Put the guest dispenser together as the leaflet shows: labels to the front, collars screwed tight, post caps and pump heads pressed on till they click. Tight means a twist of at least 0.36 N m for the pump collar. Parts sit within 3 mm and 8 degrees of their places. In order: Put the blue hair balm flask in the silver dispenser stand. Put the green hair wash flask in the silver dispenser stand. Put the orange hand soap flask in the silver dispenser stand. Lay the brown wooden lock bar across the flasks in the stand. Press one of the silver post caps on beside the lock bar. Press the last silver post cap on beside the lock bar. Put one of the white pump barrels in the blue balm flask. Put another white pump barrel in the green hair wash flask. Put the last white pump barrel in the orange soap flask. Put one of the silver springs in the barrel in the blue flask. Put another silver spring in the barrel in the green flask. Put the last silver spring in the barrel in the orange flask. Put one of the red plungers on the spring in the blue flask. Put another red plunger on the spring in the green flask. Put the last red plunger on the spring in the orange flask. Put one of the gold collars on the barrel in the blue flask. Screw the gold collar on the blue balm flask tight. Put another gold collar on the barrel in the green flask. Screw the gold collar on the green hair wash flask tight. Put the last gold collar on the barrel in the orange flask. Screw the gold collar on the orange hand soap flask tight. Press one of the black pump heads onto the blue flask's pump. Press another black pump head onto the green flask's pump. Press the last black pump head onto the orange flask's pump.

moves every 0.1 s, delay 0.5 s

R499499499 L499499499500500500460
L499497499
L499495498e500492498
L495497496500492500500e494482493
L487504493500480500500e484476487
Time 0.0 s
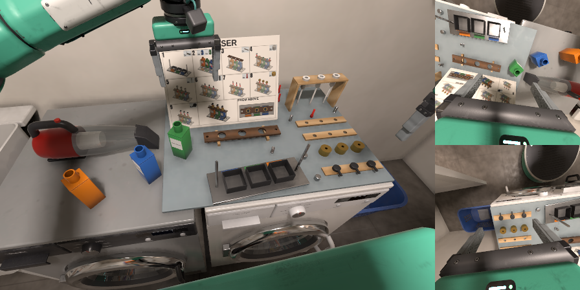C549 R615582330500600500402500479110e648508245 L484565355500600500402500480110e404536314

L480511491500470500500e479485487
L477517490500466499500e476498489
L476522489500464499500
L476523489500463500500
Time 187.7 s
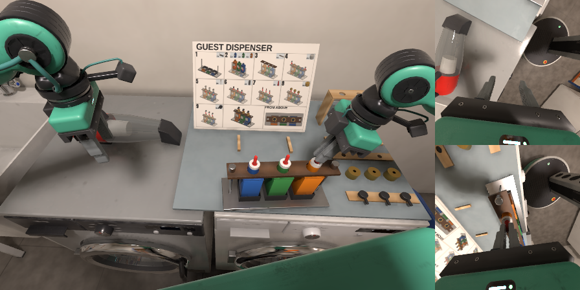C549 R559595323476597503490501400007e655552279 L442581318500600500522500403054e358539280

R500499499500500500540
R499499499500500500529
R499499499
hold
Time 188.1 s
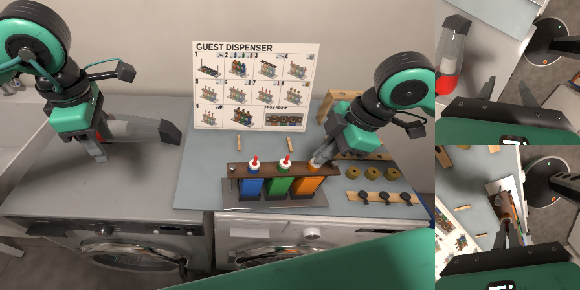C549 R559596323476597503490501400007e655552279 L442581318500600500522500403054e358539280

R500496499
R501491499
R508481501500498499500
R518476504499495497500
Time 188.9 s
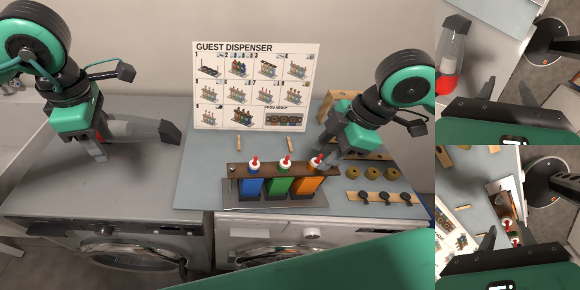C549 R559594323475597503490501400050e655552279 L442581318500600500522500403054e358539280

R553505515502482491500
R551508515502483491500
R544514513502484492500
R536523511503486493500
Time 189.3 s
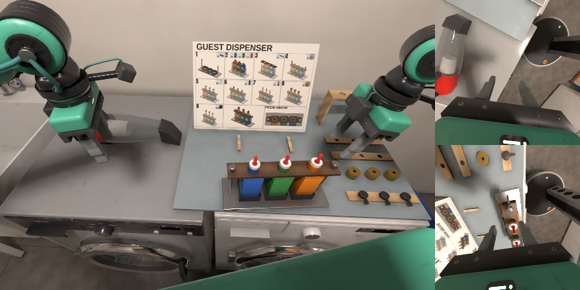C549 R572588327482598500504500400050e657554274 L442581318500600500522500403054e358539280

R525536507502492496500e501507489
R515547503501497498500e500507490
R507553500e500504495
R502551499e499501499
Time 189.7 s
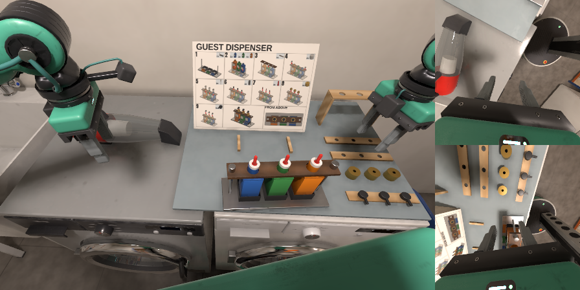C549 R594591334493600498529500404050e658557267 L442581318500600500522500403054e358539280

R499544498
R499532498
R499519498
R499507499
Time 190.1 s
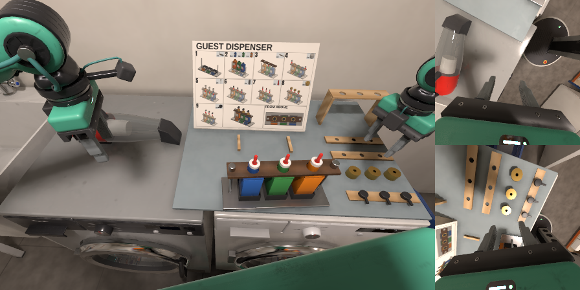C549 R606605338499600499542499409050e659559262 L442581318500600500522500403054e358539280

R499501499
hold
hold
hold
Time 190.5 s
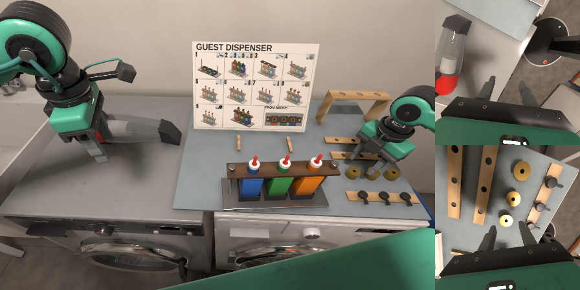C549 R606624338500600499542499409050e659560262 L442581318500600500522500403054e358539280

hold
R498505500
R497512501
R498519501501500499500
R498520500
R499515498
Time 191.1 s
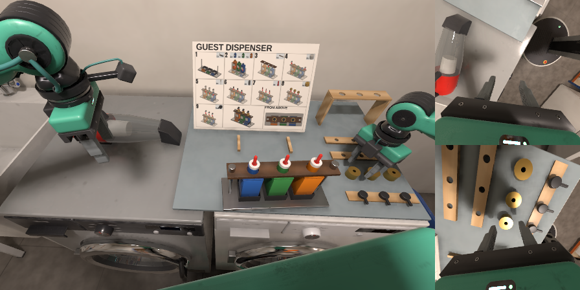C549 R606626338500600500542500409050e659560262 L442581318500600500522500403054e358539280

R499507498
hold
R499499499500500500500
hold
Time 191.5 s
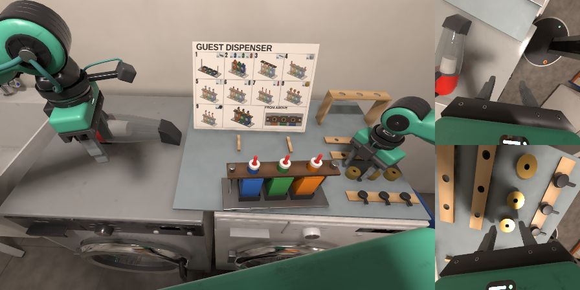C549 R606631339500600500542500409050e659559264 L442581318500600500522500403054e358539280

hold
R499499499500500500474
hold
hold
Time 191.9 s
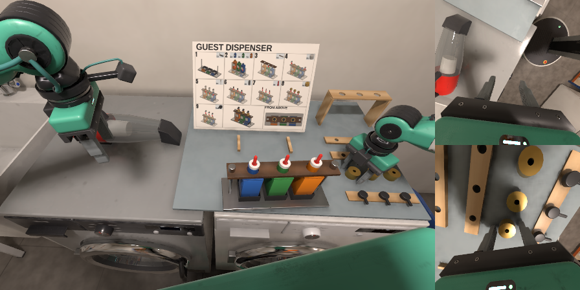C549 R605636339500600500542500409050e659559265 L442581318500600500522500403054e358539280

R500498499
R500496499
R499493499
R496481499
R491463498
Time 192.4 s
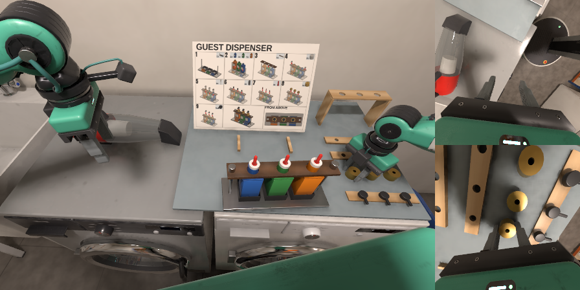C549 R605636339500600500542500409034e659559265 L442581318500600500522500403054e358539280

R483453496500494500500
R474454494500482500500
R467456494500475500500
R464457493499475500500
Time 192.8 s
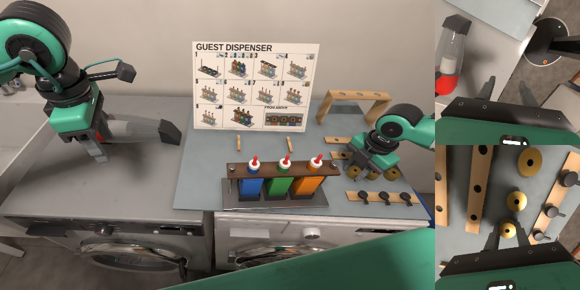C549 R605634339500600500542500409033e659559265 L442581318500600500522500403054e358539280

R462457493499476501500
R462457492500476501500
R462457492500477500500
R461457492500476500500e487479535
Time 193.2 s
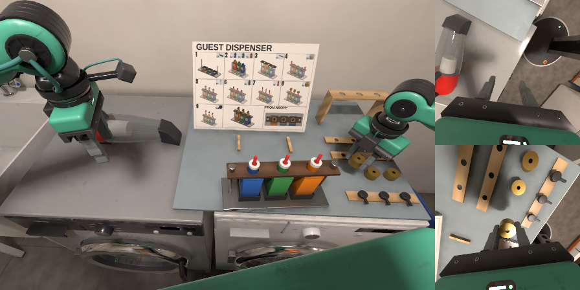C549 R597616337500600501556501417033e659558265 L442581318499600500522500403054e358539280

R459461492500475501500e484475536
R456465491500473501500e480472538
R452471489499471500500e475470542
R449477489500468500500
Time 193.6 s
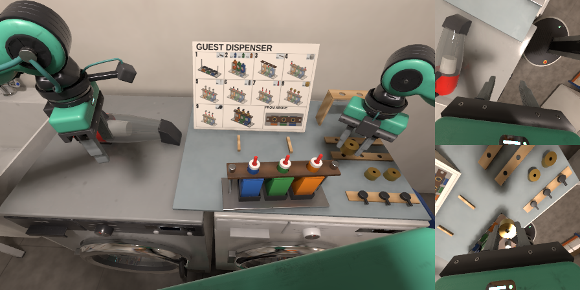C549 R582598334500600501581500442033e656554276 L442581318499600500522500403054e358539280

R446485489500467501500
R444491488500466501500
R445496488500465501500e458479543
R446499489500464501500e455481540
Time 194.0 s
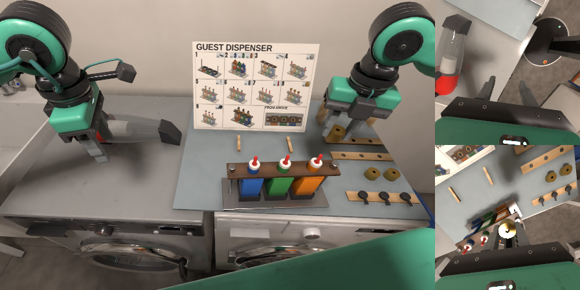C549 R565583330500600501597500477033e650545291 L442581318499600500522500403054e358539280

R453507490500469501500e458490535
R462519491500477501500e466500529
R475528494500486501500e477508521
R489530497e488513513
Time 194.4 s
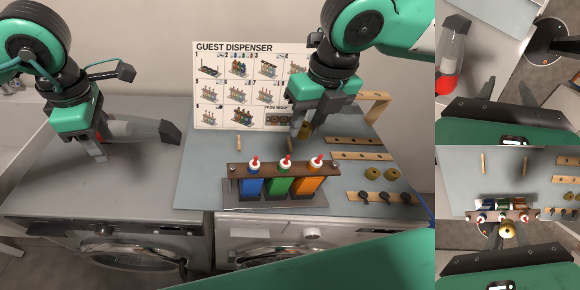C549 R542577326500600501597499526033e636533309 L442581318499600500522500403054e358539280

R498526499500499501500e498514506
R501520499
R501513498
R500506499
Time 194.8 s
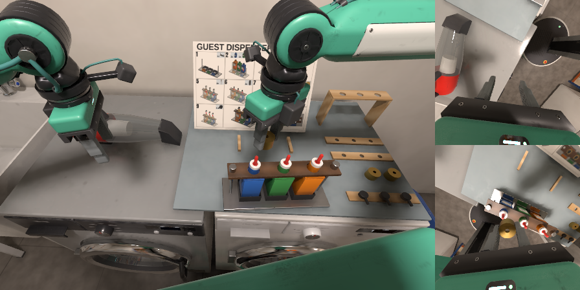C549 R524582322500600500579500562033e618528324 L442581318500600500522500403054e358539280

R500502499
hold
hold
hold
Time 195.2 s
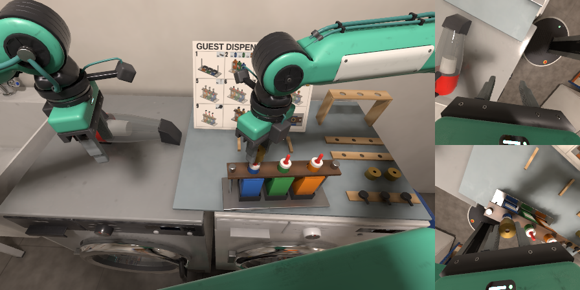C549 R522592322499600500577500564033e615532327 L442581318500600500522500403054e358539279

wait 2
R501500499
hold
R501499499
hold
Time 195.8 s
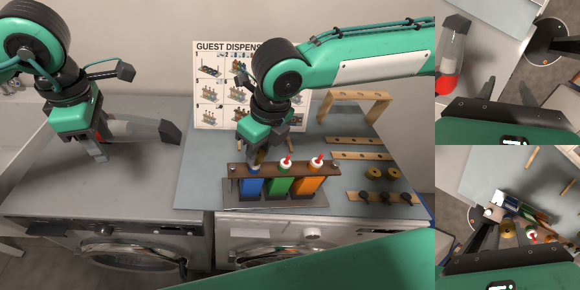C549 R522593322499600500577500564033e615533328 L442581318500600500522500403054e358539279

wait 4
R500501498
R499503497
R499505497
R499505498
R500505499
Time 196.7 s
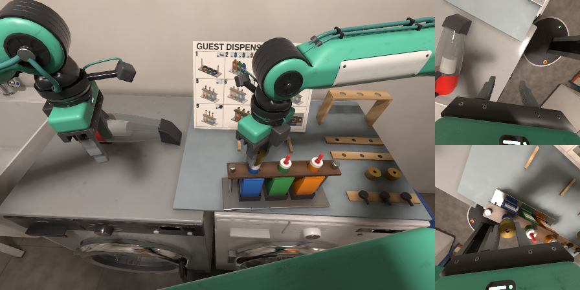C549 R523593322499600500577500564033e616533328 L442581318500600500522500403054e358539279

R500504499
hold
hold
hold
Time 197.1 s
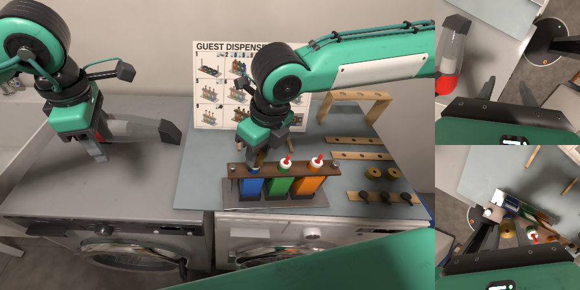C549 R522595321499600500577500564033e615534328 L442581318500600500522500403054e358539279

R500500499
R500502499
R500505498
R500506498
R500505499
R500504499
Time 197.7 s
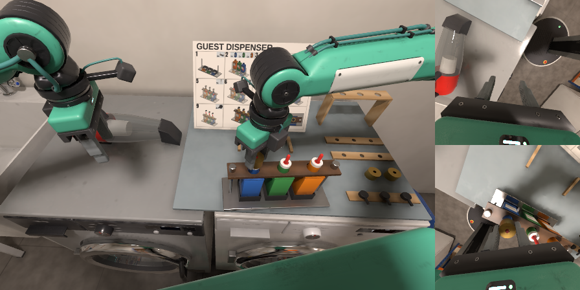C549 R522596321499600500577500564033e615535328 L442581318500600500522500403054e358539279

hold
hold
hold
R501501499
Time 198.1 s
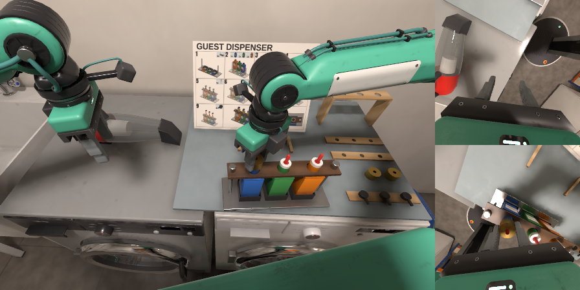C549 R522598321499600500577500564033e615536329 L442581318500600500522500403054e358539279

R501503499
R500503499
R500502499
hold
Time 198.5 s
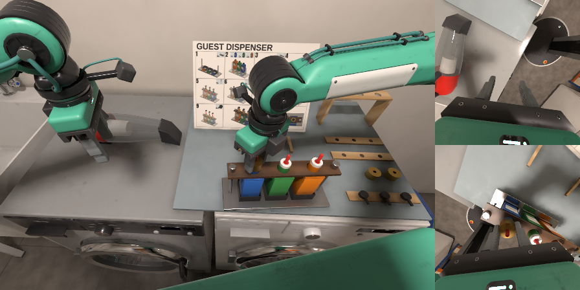C549 R522599321499600500577500564033e615537329 L442581318500600500522500403054e358539279

R500501499500504500500
R500501499500523500500e499496500
R501501499500544500500
R501501499500555500500
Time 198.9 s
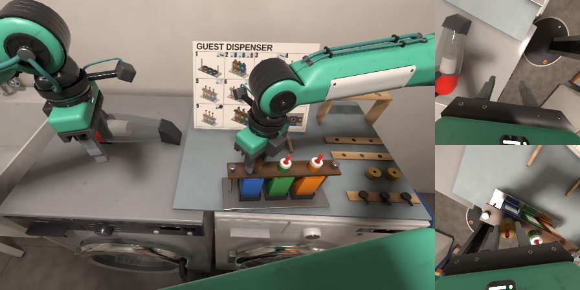C549 R522600321499600501577500564033e615537329 L442581318500600500522500403054e358539280

R501501499500558500500e498493499
R500501499500558499500
R500501499500558499500
R500501499500558499500e498495501
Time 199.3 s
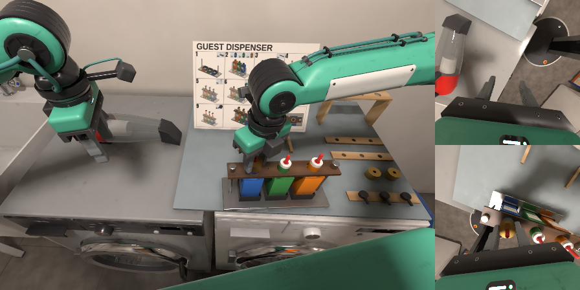C549 R522601321499600501589500546033e614537329 L442581318500600500522500403054e358539280

R501501498500558500500
R501501498500557500500e498493499
R501501499500557499500
R501501499499558499500
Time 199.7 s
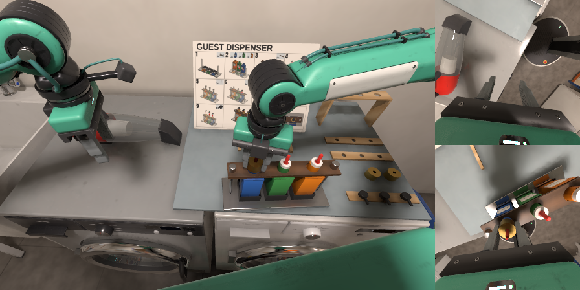C549 R522601321500600501594500465033e614534329 L442581318500600500522500403054e358539280

R501501498499558499500e498495500
R501501498499558500500
R501501498500557499500e498494500
R501501498500558499500
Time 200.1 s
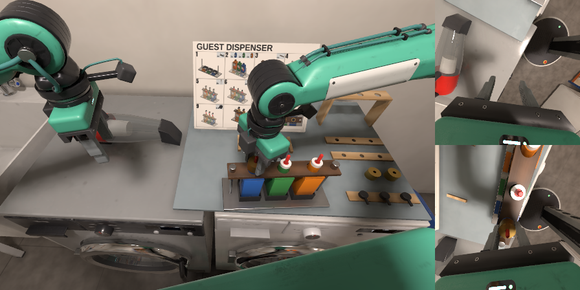C549 R522601321500600501537501407033e613531329 L442581318500600500522500403054e358539279

R501501498499558500500e498493498
R501501499499558500500
R501501499500557500500
R501501499500557499500e498493499
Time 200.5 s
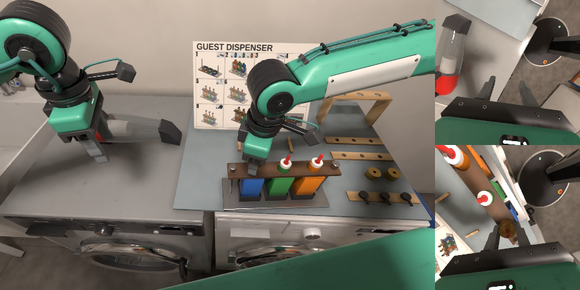C549 R522601321500600501456501410033e613529328 L442581318500600500522500403054e358539279

R501501499500558499500
R501501499500558499500e497491498
R501501499500557499500
R501501498500557499500
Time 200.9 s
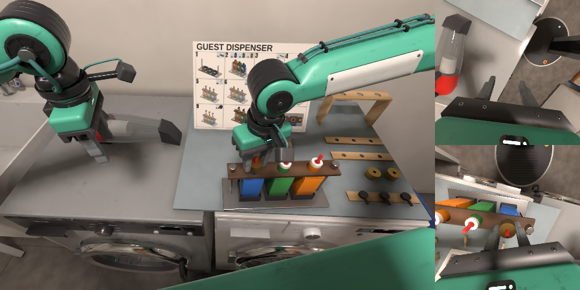C549 R522601321500600500404500472033e612526327 L442581318500600500522500403054e358539280

R501501498500554499500e496491499
R501501498500535499500
hold
hold
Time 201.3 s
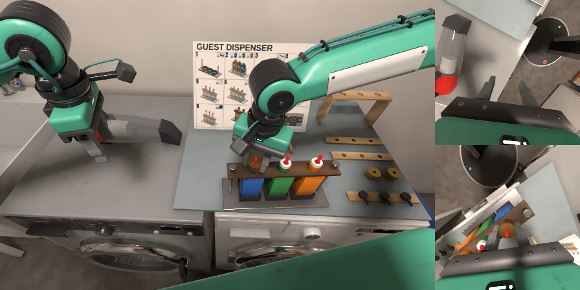C549 R522601321499600499415500553033e612523326 L442581318500600500522500403054e358539280

R501501499499500499500
hold
hold
R501500498500500499515
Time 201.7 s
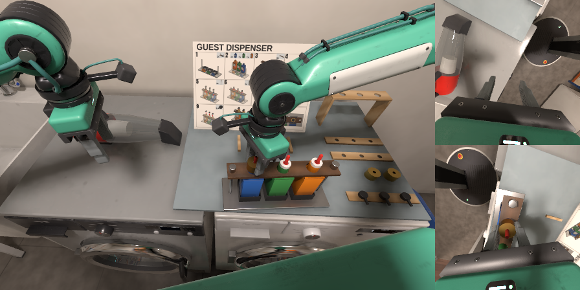C549 R522601321499600500461499592033e612519325 L442581318500600500522500403054e358539280

R501500498500496499513
R501499498500476499500
R500499499500455499500
R500499499500444500500e500507503
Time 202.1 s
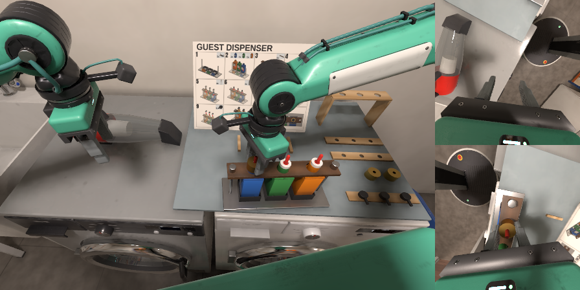C549 R522601321499600500461500592033e612519325 L442581318500600500522500403054e358539280

R500499499500442500500
R500499498500442500500
R500500498500441501500e501508502
R500500499500441501500
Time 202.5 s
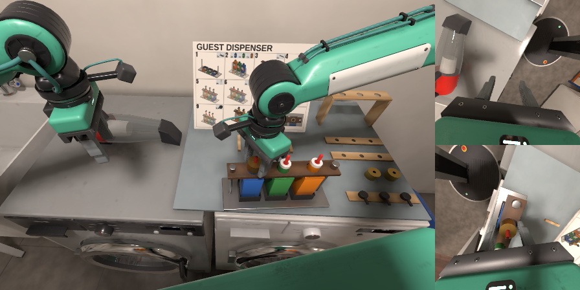C549 R522601321500600500441500581046e611520325 L442581318500600500522500403054e358539279

R501499499500442500500
R500499499500442500500
R500500499500442500500e500508503
R500500499500442501500
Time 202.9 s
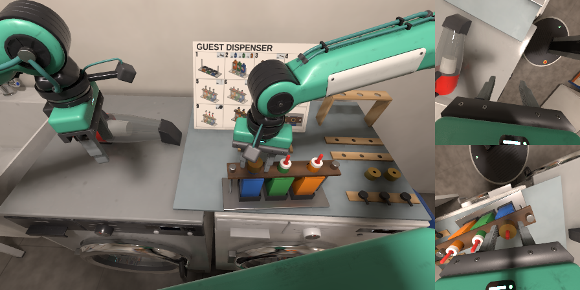C549 R522601321500600500400500510046e612524327 L442581318500600500522500403054e358539280

R500500499500442501500e501505501
R500499499500441500500
R500499499500441500500
R500499499500442500500
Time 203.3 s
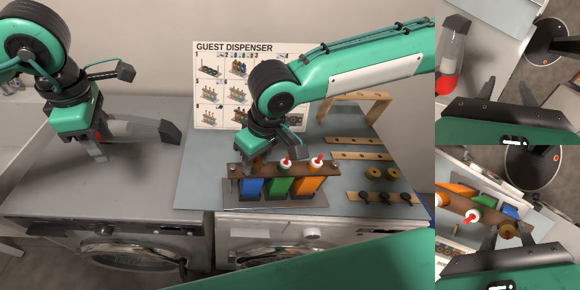C549 R522601321500600500427500431046e613527328 L442581318500600500522500403054e358539279

R500500499500442501500e501506501
R500500499500442501500
R501499499500441501500
R501499499500442500500e500507502
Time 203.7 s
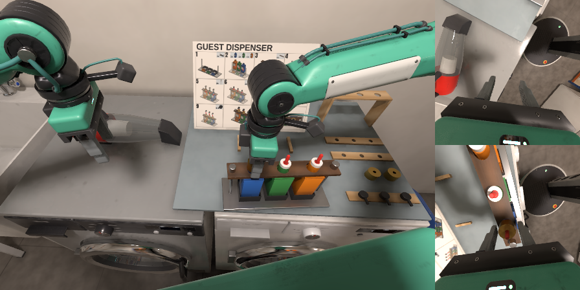C549 R522601321500600500504500400046e613530328 L442581318500600500522500403054e358539280

R500499499500442500500
R499500499500441501500e500505502
R500500499500445501500
R501499499500465501500
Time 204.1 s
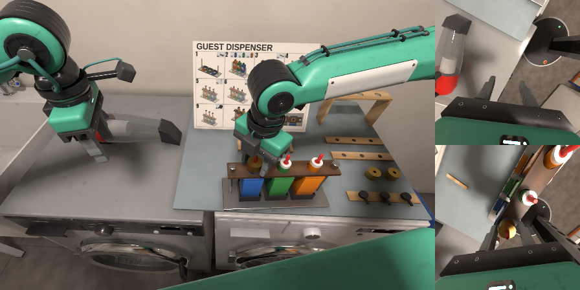C549 R522601321500600500578500437046e614533329 L442581318500600500522500403054e358539279

hold
hold
hold
R499499499501500500460
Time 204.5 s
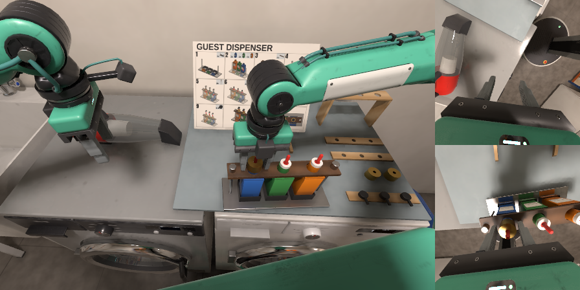C549 R522601321500600500599500517046e614536329 L442581318500600500522500403054e358539279

R500499499501500500460
R500500498500500500467
hold
R500500499500513500500
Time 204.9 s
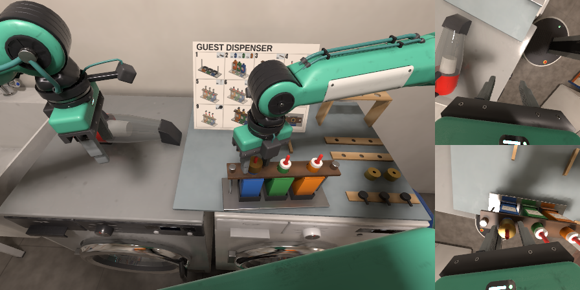C549 R522601321500600500593500537046e614537329 L442581318500600500522500403054e358539279

R501501499500536499500e500498500
R502502499500552499500
R502502499500557499500e499494499
R502502499500559499500
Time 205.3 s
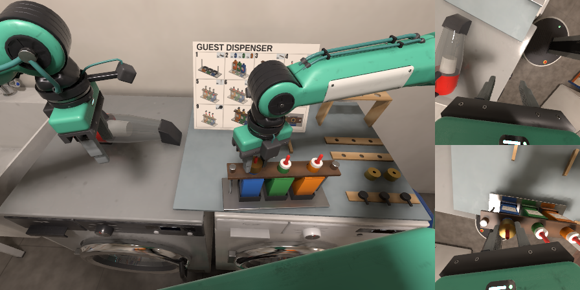C549 R522601321500600500593500537033e614537329 L442581318500600500522500403054e358539279

R502502499500559498500
R502502499500559498500e497495501
R502502499499559498500
R503502499499559498500e496493500
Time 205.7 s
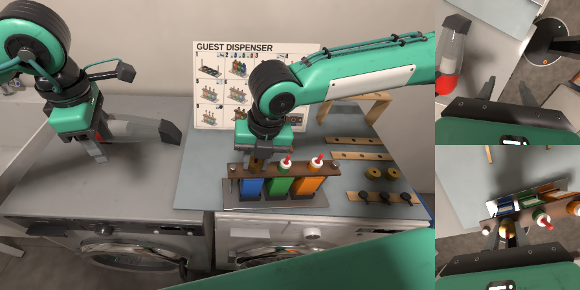C549 R522601321499600500599501484033e615536329 L442581318500600500522500403054e358539280

R503502498499558498500
R502502498499559499500e497492499
R502502498499559499500
R502502498499559499500
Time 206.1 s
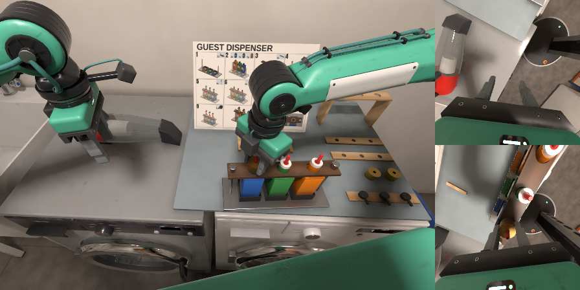C549 R522601321499600501553501415033e614534329 L442581318500600500522500403054e358539280

R502502498499559499500e497495500
R502502498499559499500
R501502498499559499500e497493500
R501502498499558499500
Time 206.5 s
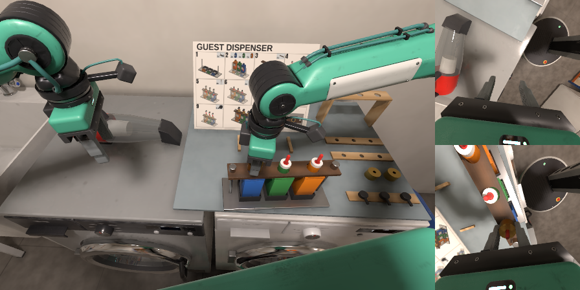C549 R522601321499600501470501404033e614530328 L442581318500600500522500403054e358539280

R501502498499558500500e497493499
R501502498499559500500
R501502498499559500500
R501502498499559500500e498494499
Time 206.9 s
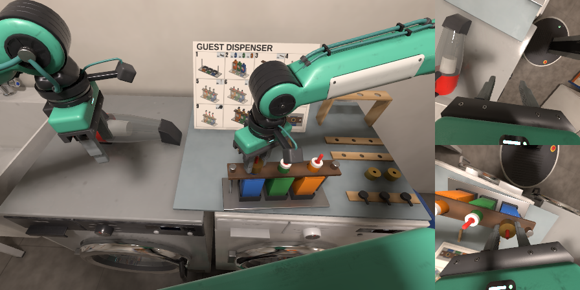C549 R522601321500600501408500460033e613527327 L442581318500600500522500403054e358539280

R501502498499559500500
R500502498499546500500
R500502499499523500500
hold
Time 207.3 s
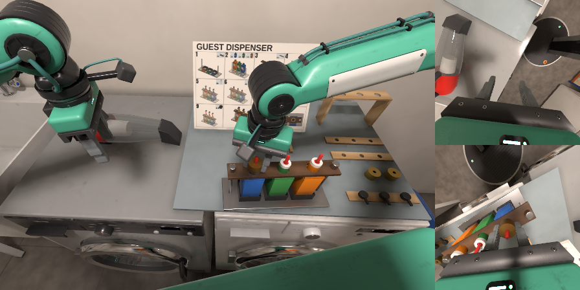C549 R522602321500600501409500542033e612524327 L442581318500600500522500403054e358539280

hold
hold
R501501499500500500514
R501500499500496500513
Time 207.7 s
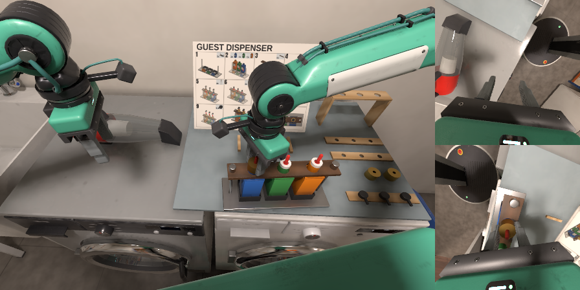C549 R522602321500600501460500592033e611521326 L442581318500600500522500403054e358539280

R500499499499476501500e501502500
R500498498499455501500
R500499498500444501500
R501500499500442500500e501509503
R500500499500442500500
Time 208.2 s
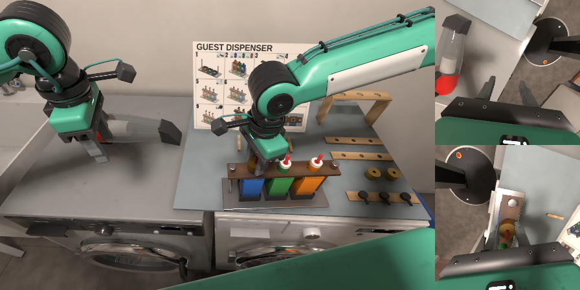C549 R522602321501600501462500592038e611521326 L442581318500600500522500403054e358539280

R500499499500441501500
R500499499500442501500e502508502
R500499499500442500500
R500499499500442500500
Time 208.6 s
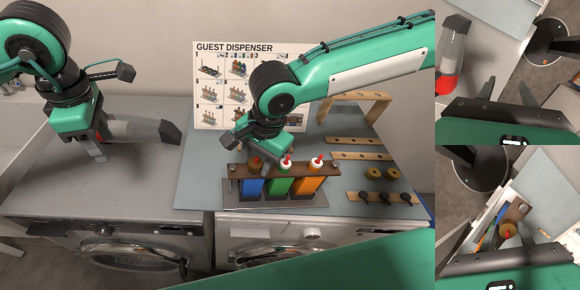C549 R522602321500600500419500559046e612523326 L442581318500600500522500403054e358539280

R500500499500441500500e501508502
R500500499500441501500
R500499499500442501500e501506501
R501499499500442500500
